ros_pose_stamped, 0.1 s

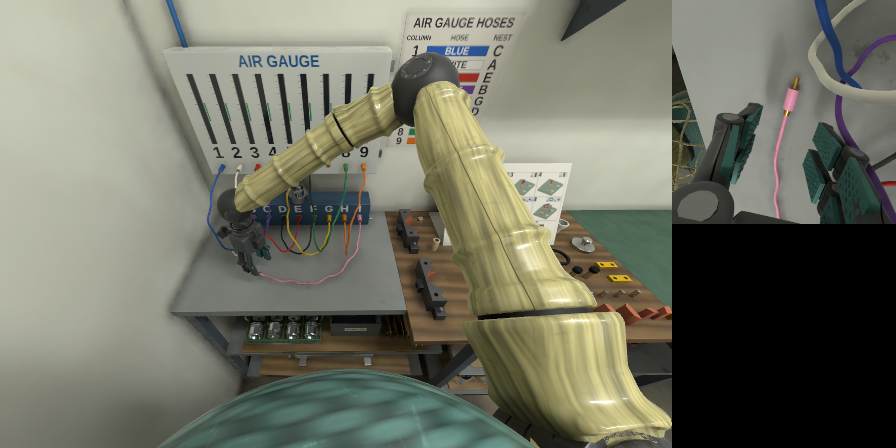R 637 140 941, 0 0 -100, 82 -58 0, 54. Base. Camera 131 -16 1563, 70 -14 -70, -19 -98 0
pose: {position: {x: 0.6371, y: 0.1395, z: 0.9411}, orientation: {x: -0.888, y: -0.460, z: 0.001, w: 0.000}}
gripper: {position: 0.0540}
base: {forward: 0.0000, left: 0.0000, turn_left: 0.000}

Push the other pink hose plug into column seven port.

pose: {position: {x: 0.6375, y: 0.1404, z: 0.9389}, orientation: {x: -0.888, y: -0.460, z: 0.001, w: 0.000}}
gripper: {position: 0.0380}
base: {forward: 0.0000, left: 0.0000, turn_left: -0.001}
